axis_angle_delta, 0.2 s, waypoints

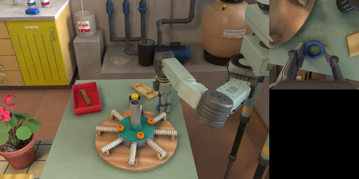R 553 -45 21, 0 0 -100, 30 -95 0, 53. Base. Camera 626 929 775, 5 -83 -56, -100 -4 -2

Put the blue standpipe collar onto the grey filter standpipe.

rotation: 0.66 -0.49 -0.57 0.1; gripper: 4.9
